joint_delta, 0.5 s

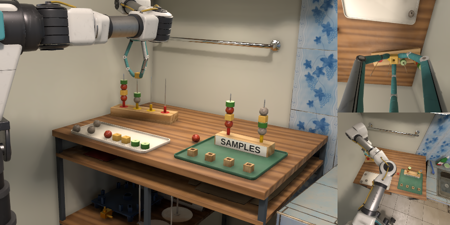R joints 87 84 -72 78 87 -101 -1, 447 -722 209, 0 1 -100, 100 -9 0, 24, tips 0 -19 199, 17 10 199, -14 9 198. Torso joints 329. Base. Camera -1031 156 501, 79 -56 -26, -57 -82 2

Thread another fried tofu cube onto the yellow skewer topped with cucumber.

R559318509194395481306485t500509497i487491495m511494496 B500500500
